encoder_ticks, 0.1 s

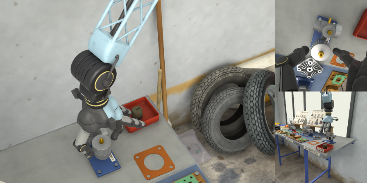R joints 37 78 38 84 116 -42 -1, 770 -153 98, 0 0 -100, -86 -50 1, 67, tips 0 -46 176, 30 123 159, 0 44 177, -30 123 159. Torso joints 795. Camera 803 567 1045, -13 -68 -72, -98 19 -1
2466,2934,2478,3002,3366,1570,2039,67,0,-46,176,30,123,159,0,44,177,-30,123,159,795

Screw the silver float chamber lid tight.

2523,2982,2574,3002,3263,1500,1807,63,0,-43,176,30,124,158,0,41,178,-30,124,158,793
